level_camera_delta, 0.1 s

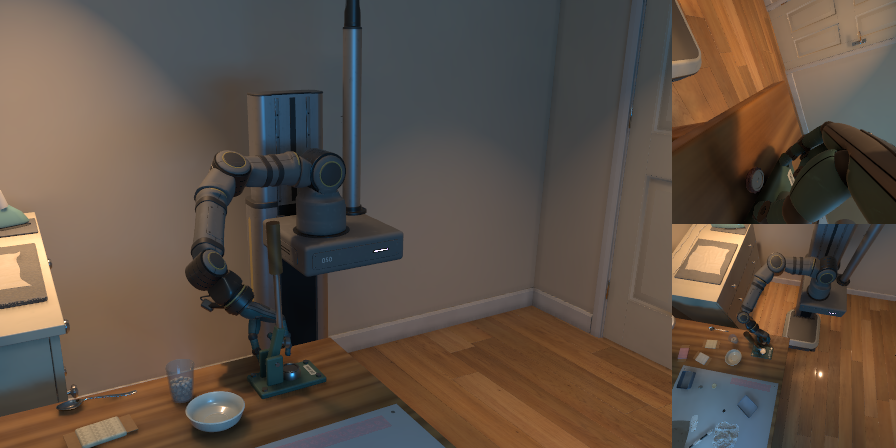R -124 604 1130, 22 89 -39, 87 0 49, 29, tips 12 11 104, 13 68 105, 5 37 62. Camera 636, 0 28 96, 100 0 0

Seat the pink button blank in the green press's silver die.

R500503501500500500499t500500500i500500499m500500500
